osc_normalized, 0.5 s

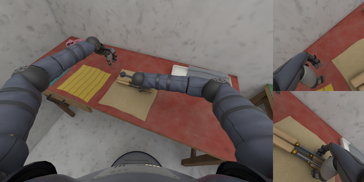R 576 -39 819, 0 0 -100, 92 -39 0, 48, tips 15 16 124, 24 78 125, 7 79 125, -10 42 57, -22 41 52. L 738 171 892, -1 0 -100, -93 37 1, 28, tips 15 -25 124, 23 -68 125, 6 -68 125, -10 -40 66, -21 -39 60. Base. Head 0 54. Camera 123 0 1406, 58 0 -81, 0 -100 0

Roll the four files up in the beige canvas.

[0.000, 0.000, 0.000, 0.000, 0.000, 0.000, -0.17, 0.000, -0.017, 0.000, 0.000, 0.017, 0.000, 0.000, 0.006, 0.000, 0.001, -0.008, 0.047, 0.002, -0.017, 0.041, 0.000, 0.000, 0.000, 0.000, 0.000, 0.000, 0.41, 0.000, 0.000, 0.000, 0.000, 0.000, 0.000, 0.000, 0.000, 0.000, 0.000, 0.000, 0.000, 0.000, 0.000, 0.000, 0.000, 0.000, 0.000, 0.000, 0.000]
